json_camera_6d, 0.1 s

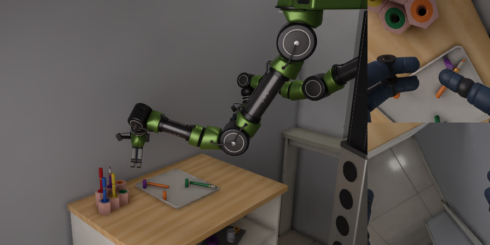R 268 35 1960, -23 83 50, -38 -55 74, 126, tips 0 -75 146, 12 73 147, -12 73 147. L -186 165 1614, -12 94 32, -8 -33 94, 19, tips 0 19 130, 12 -18 130, -12 -17 131. Base. Camera 781, 1 -95 -31
{"right": {"position": [0.268, 0.035, 1.960], "rotation": [-0.897, 0.017, -0.443, -0.378, -0.551, 0.744], "gripper": 0.126, "thumb": [0.000, -0.075, 0.146], "index": [0.012, 0.073, 0.147], "middle": [-0.012, 0.073, 0.147]}, "left": {"position": [-0.186, 0.165, 1.614], "rotation": [-0.990, -0.088, -0.111, -0.076, -0.333, 0.940], "gripper": 0.019, "thumb": [0.000, 0.019, 0.130], "index": [0.012, -0.018, 0.130], "middle": [-0.012, -0.017, 0.131]}, "base": [0.000, 0.000, 0.000]}

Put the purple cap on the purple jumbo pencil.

{"right": {"position": [0.267, 0.035, 1.960], "rotation": [-0.896, 0.017, -0.443, -0.378, -0.552, 0.743], "gripper": 0.126, "thumb": [0.000, -0.075, 0.146], "index": [0.012, 0.073, 0.147], "middle": [-0.012, 0.073, 0.147]}, "left": {"position": [-0.157, 0.193, 1.669], "rotation": [-0.999, -0.017, -0.051, -0.043, -0.313, 0.949], "gripper": 0.019, "thumb": [0.000, 0.019, 0.129], "index": [0.012, -0.018, 0.131], "middle": [-0.012, -0.017, 0.131]}, "base": [0.000, 0.000, 0.000]}
